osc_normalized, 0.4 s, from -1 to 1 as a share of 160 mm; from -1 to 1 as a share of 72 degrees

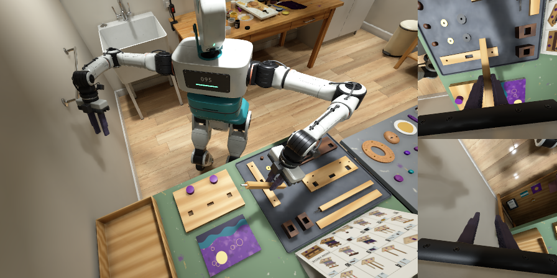R 396 -471 201, 34 0 -94, 0 100 0, 40. L 451 335 168, 12 -15 -98, 78 62 0, 19. Base. Camera 794 247 906, -54 -23 -81, -28 96 -8

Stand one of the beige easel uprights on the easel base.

[0.000, 0.000, 0.000, 0.000, 0.000, 0.000, 0.37, 0.245, -0.545, 0.105, -0.127, -0.105, 0.006, 0.83, 0.000, 0.000, 0.000]
